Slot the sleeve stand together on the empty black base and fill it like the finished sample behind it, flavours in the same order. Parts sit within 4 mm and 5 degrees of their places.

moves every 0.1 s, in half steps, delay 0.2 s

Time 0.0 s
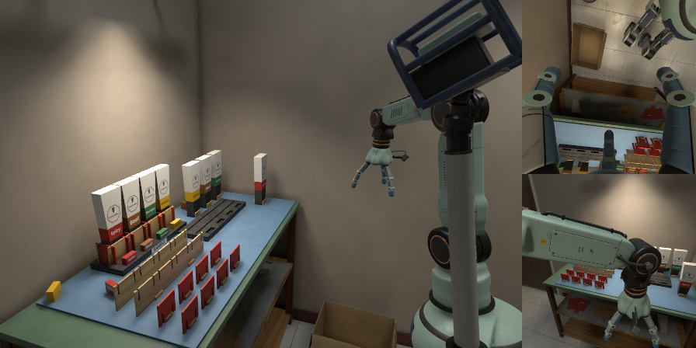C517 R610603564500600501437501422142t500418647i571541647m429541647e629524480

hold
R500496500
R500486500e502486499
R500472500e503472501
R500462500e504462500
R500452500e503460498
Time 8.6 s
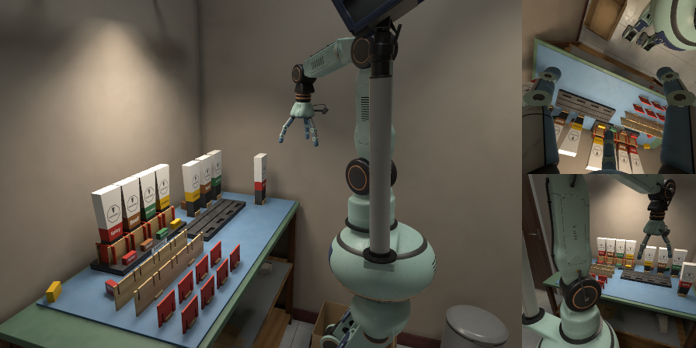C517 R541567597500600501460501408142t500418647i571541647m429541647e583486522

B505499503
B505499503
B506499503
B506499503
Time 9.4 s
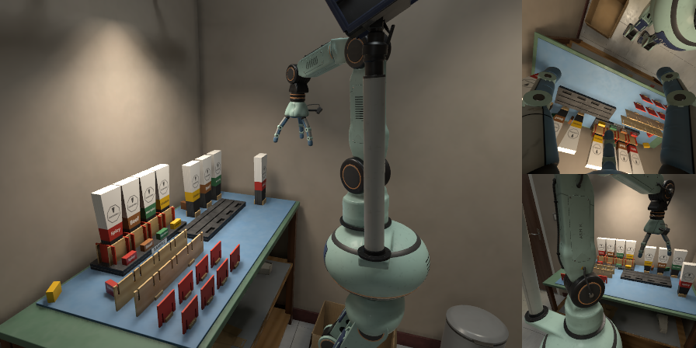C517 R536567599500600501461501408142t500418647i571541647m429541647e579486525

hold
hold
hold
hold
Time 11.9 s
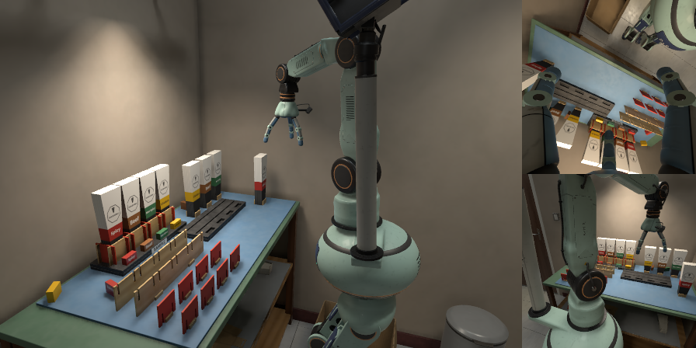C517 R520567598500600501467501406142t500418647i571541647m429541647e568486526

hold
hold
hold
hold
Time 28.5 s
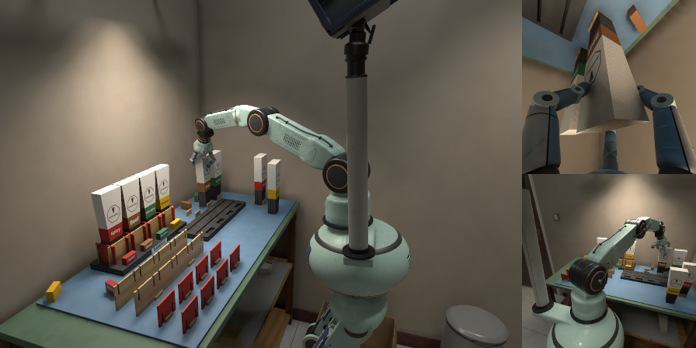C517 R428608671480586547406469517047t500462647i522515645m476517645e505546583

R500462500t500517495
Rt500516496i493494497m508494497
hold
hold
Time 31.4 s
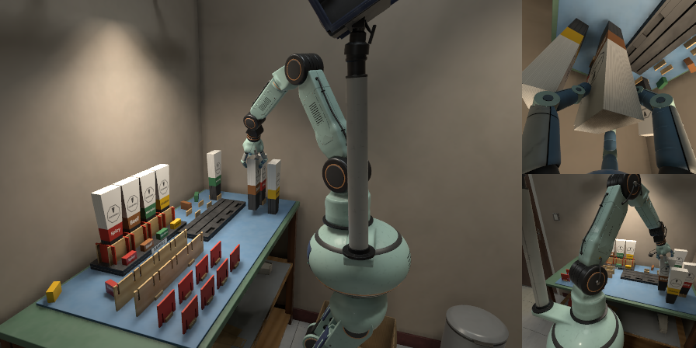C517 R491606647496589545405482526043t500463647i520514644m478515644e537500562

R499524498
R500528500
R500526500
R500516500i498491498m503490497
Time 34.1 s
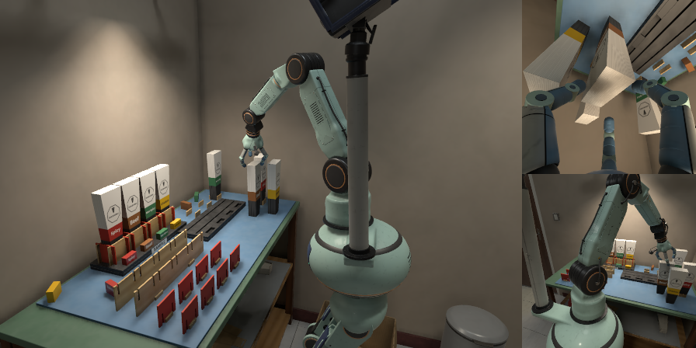C517 R491602647496590543405483527076t500454647i539523647m460523646e538499560

R498476501503492498500t500512500i490494500m510494500
R493470504505488497500t500512500i490494500m510494500
R490472506505486497500t500502500i498499500m502499500
R483476507506482494500t500506498i492495498m508496498
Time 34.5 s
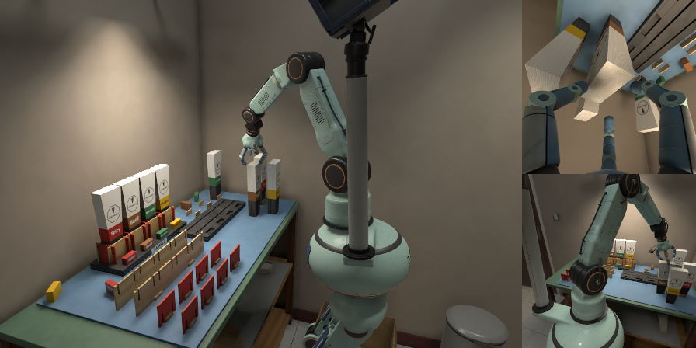C517 R491599647495589545404484522061t500462647i533520647m466519647e539498559

R475478509508476493500t500502500i498498500m502499500
R460480515511468491500t500507499i492495498m508495498
R447488521516458488500t500501501i500500501m501499501
R432504527522450483500t500504499i495497499m505497499
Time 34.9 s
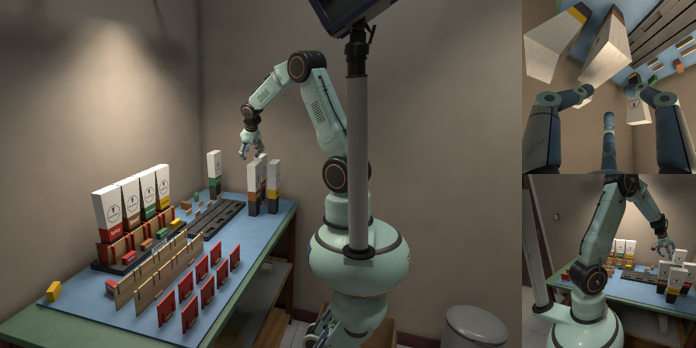C517 R486593649492587548401487506048t500468646i527516646m472516646e539498558

R419518532528444480500t500499501i502501501m498501501
R412532536531440478500
R411544537532440475500
R415552537534444474500
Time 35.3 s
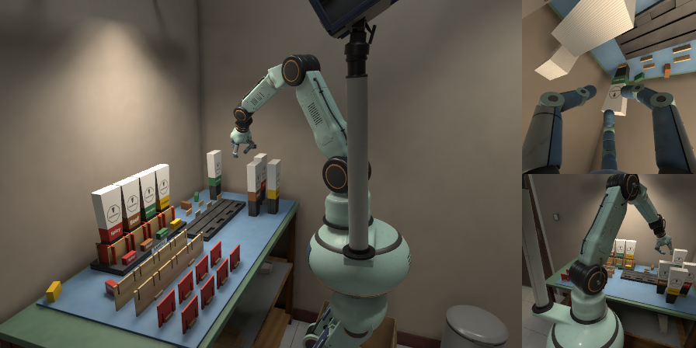C517 R470595655483580558405504468043t500470646i525514646m475515646e531504563

R415560537535446473500
R418568537537448472500
R420572538537450472500
R421578543541452470500
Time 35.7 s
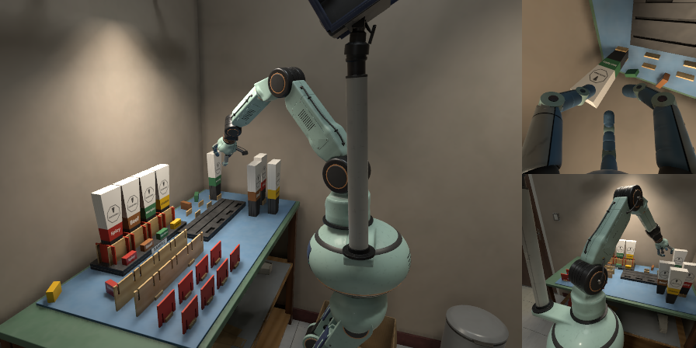C517 R452606663473569567430533437046t500469647i527515646m473516646e519516571

R422584544544452468500
R425590542546454467500
R432592543548456466500
R440596543549460465500
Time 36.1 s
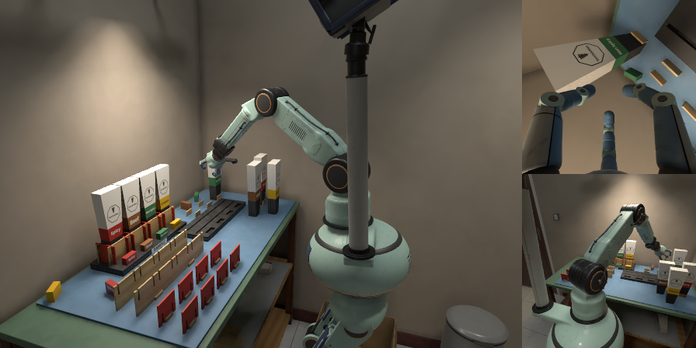C517 R435623672463556574466566433046t500469647i527515647m473516646e508537580

R447598544549464465500
R456596543548468466500
R469582538541474470500
R484558528527484483500
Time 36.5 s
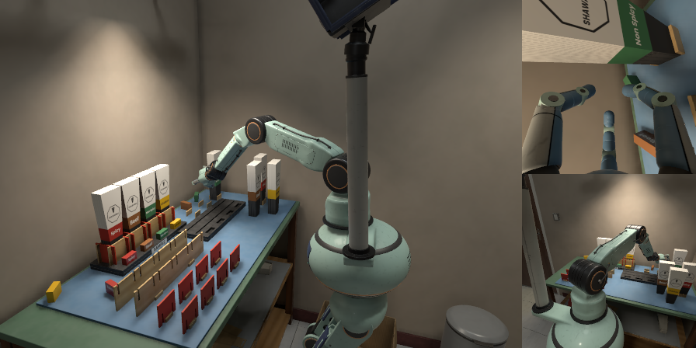C517 R423644681454541579504590456046t500469647i527515647m473516646e501567586

R493532516
R498512508
hold
hold
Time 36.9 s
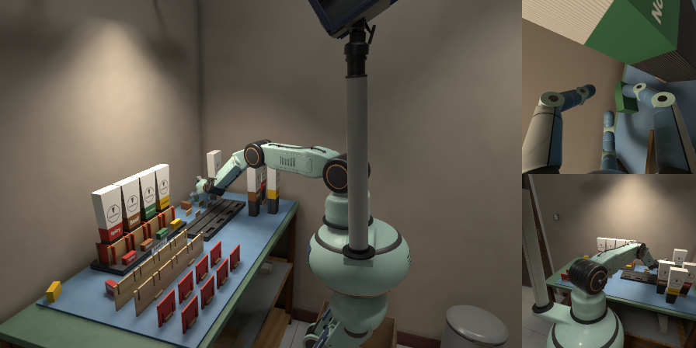C517 R419654686450533580518594472046t500469647i527515647m473516646e502582588

hold
hold
R493518508500498500500
R487534514
R488536516
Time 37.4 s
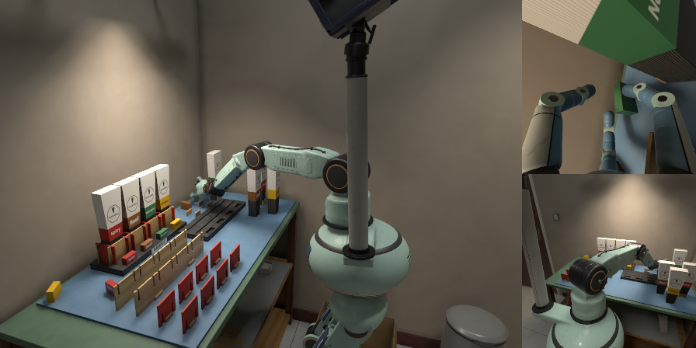C517 R419654687450533580517594472046t500469647i527515647m473516646e502585588

R489526513
R495516507
hold
hold
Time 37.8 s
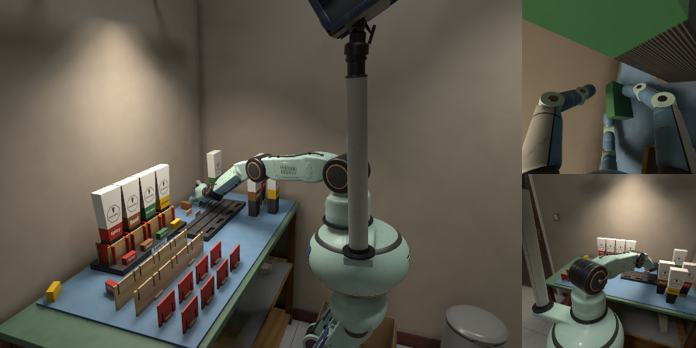C517 R417661690450533580518594472046t500469647i527515647m473516646e504598588

hold
Rt500507500i495497500m505497500
Rt500512500i490494500m510494500
R498500501502500499500t500503499i497498499m503498499
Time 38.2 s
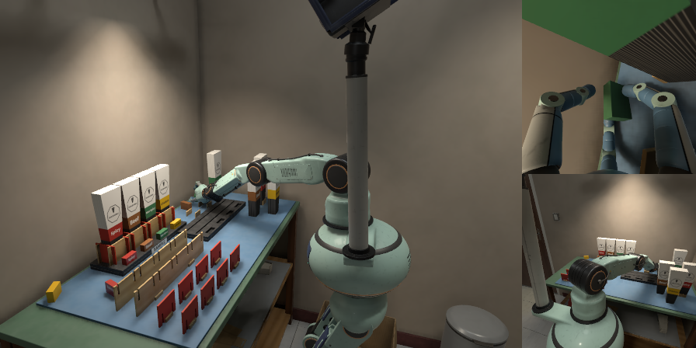C517 R417661690449533580518594472044t500470647i526515647m474515646e504599588

Rt500508497i490494496m510494496
Rt500503499i498499499m502499499
Rt500508498i492496498m508496498
Rt500511496i487493494m513493494
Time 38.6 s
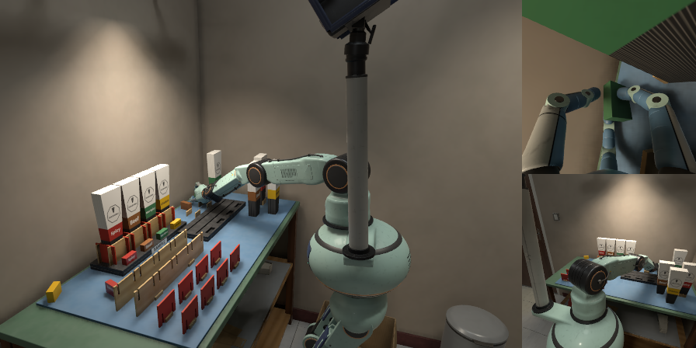C517 R416662690450533580518594473024t500480645i518510645m482510644e504600588

Rt500512495i484491492m516491492
Ri485493492
Rt500506497m513494493
Rt500505497i486495493m512495494
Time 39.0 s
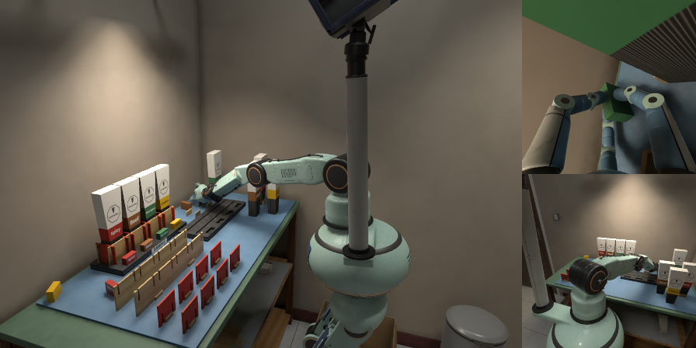C517 R416661690450533580518594473015t500487643i516507644m485507644e504600588

Rt500504498i487496494m512496495
Rm511497495
Ri488496494
Rt500503498
hold
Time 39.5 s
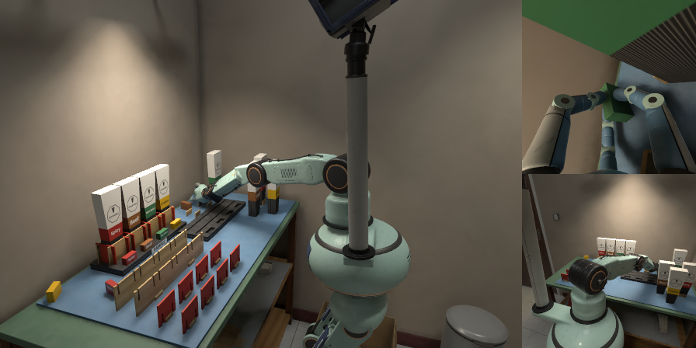C517 R416661690450533580518594473015t500487643i516507644m484507644e504600588

Rt500503499i488497495
Rt500504498i487496494
Rt500505498i486496493m513496494
R500498500i487496494m512497495
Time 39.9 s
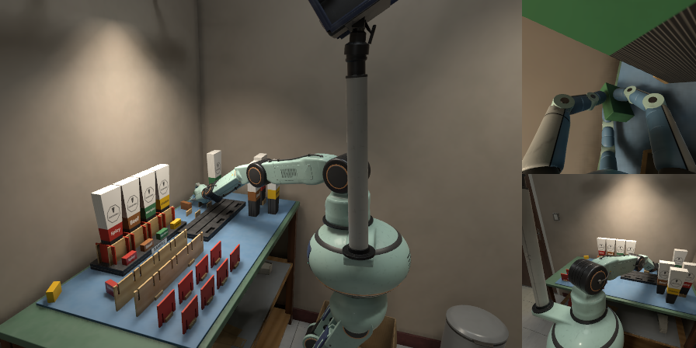C517 R416661690450533580518594473016t500487643i516507644m485507644e504600588

R502480499t500504498
R502464499i488496494m511497495
R500458500t500503498
R500466500t500502499i488497495
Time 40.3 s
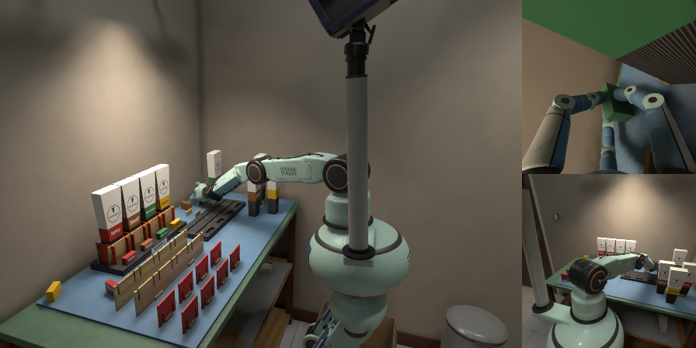C517 R417657690449533580518595473015t500487643i516507644m485507644e503593588

R500478500m510498496
R500492500t500503499i488497494m511497495
hold
Rm511498495
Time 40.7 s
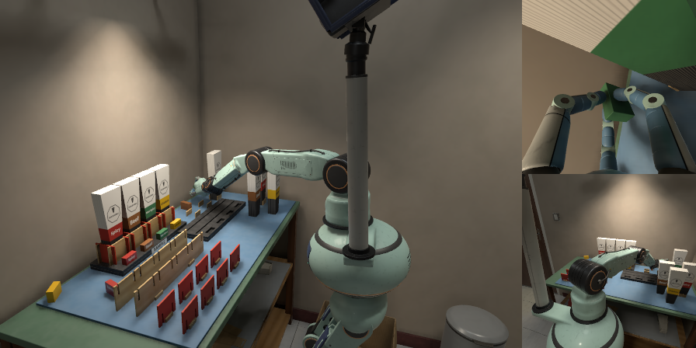C517 R417653690450533580518594473016t500487643i516507645m485507644e502587589

R502500495i488497495
R512498473500504500500m510498496
R527492446500508500500t500502499
R544488420500512500500i489498495
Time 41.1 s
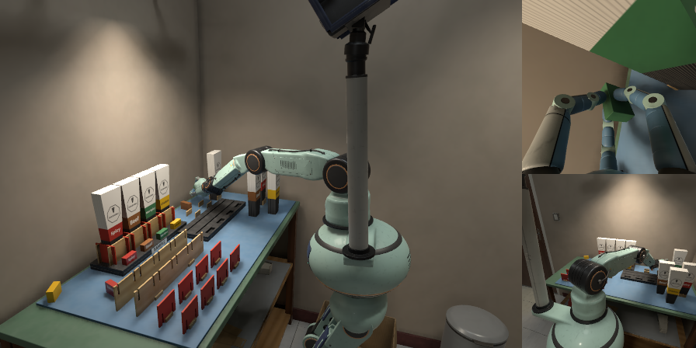C517 R418653688450533580518594472016t500487643i516507645m485507644e502583588

R557490406500514500500
R564492402500512500500m509499496
R568492402500512500500t500501499
R572494404500512500500
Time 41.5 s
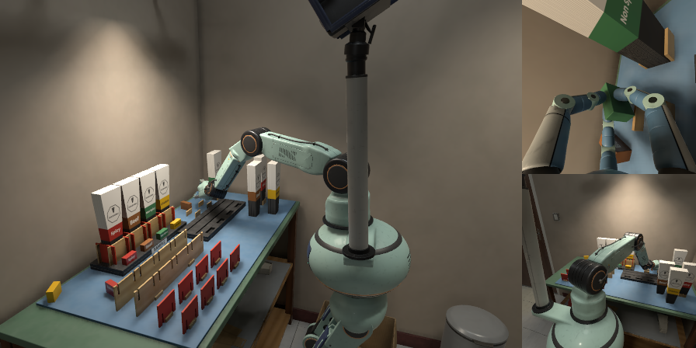C517 R429651669457532584515595471016t500487643i516507645m485507644e498563581

R573496406502510499500t500502499m510498496
R576498407502510499500t500503499i487497494m511497495
R578498410500510500500t500504498i486496493m513496494
R580500409500510500500
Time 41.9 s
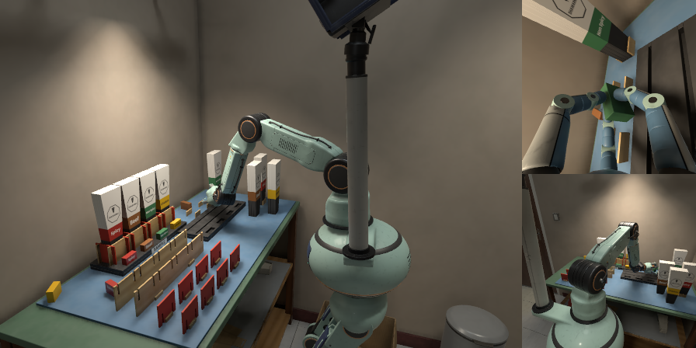C517 R444650649463532587513595471016t500487643i516507645m484508644e496550573

R579502412502508499500
R581504411502506499500t500503499m512497495
R580504414t500502499
R580506414i487497494
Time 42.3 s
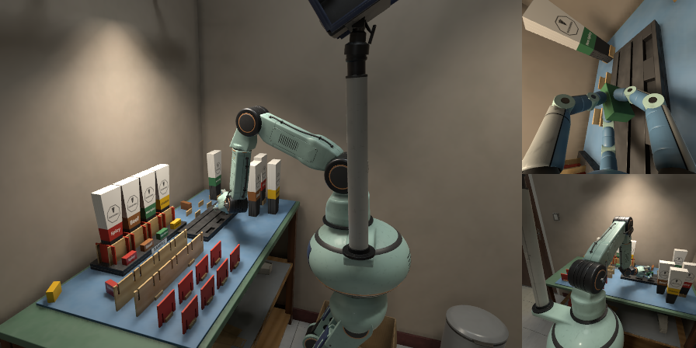C517 R461650629467532589511595470015t500488643i516507644m485508644e494544565

R580508414
R582510413
R577510417m512498495
R563512432t500502499
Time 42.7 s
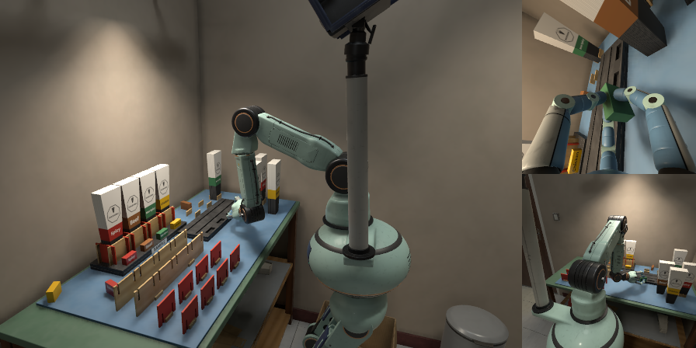C517 R478652610467532589511595470016t500487643i516507644m485508644e490545557

R545512449
R525516472
R508520491500502500500
hold
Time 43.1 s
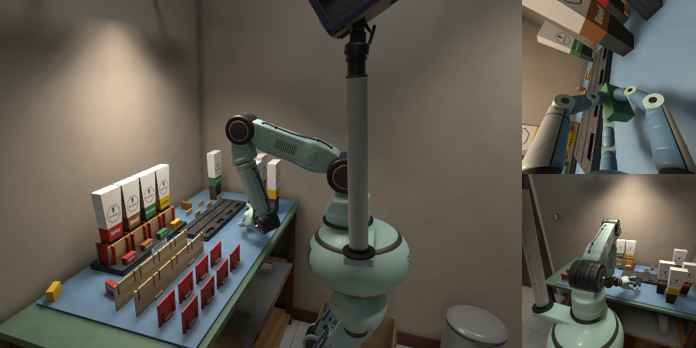C517 R489654599468532589511595470016t500487643i516507645m485508644e486551550

R500506500
hold
R500500500
R498500501
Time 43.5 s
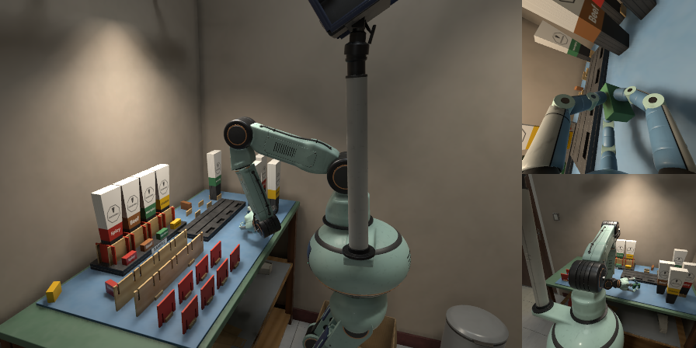C517 R489656599468532589511595470016t500487643i516507645m485508644e485553550

R499510503500502500500
R499522503500504500500
R498530501
R500528500
R502518499i487498494
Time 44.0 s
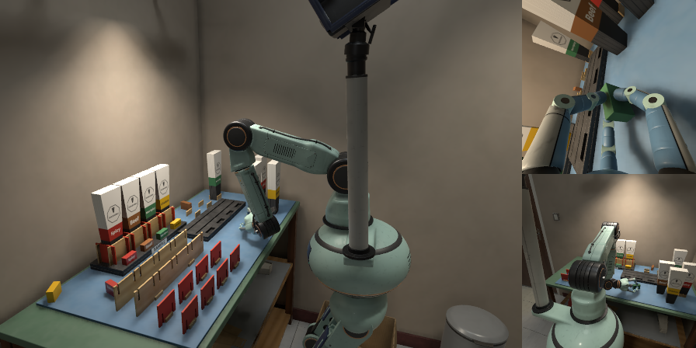C517 R489659599470532590510595470016t500487643i516507645m485508644e484557550

R500506500
hold
hold
Rt500501500i493499497m506499498
